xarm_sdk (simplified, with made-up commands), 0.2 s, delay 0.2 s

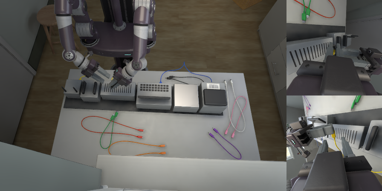R 395 -31 186, 23 71 -67, 23 -71 -67, 46. L 435 9 172, 24 -71 -66, -22 -71 67, 11. Base. Camera 918 227 1139, -41 -4 -91, -4 100 -2
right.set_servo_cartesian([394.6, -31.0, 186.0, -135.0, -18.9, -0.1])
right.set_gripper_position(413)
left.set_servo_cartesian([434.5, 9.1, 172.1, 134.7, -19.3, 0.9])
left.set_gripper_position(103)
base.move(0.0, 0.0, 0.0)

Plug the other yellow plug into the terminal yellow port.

right.set_servo_cartesian([404.9, -9.1, 167.4, -135.4, -21.3, 2.5])
right.set_gripper_position(269)
left.set_servo_cartesian([434.3, 8.9, 172.4, 134.7, -19.3, 0.4])
left.set_gripper_position(2)
base.move(0.0, 0.2, 0.0)
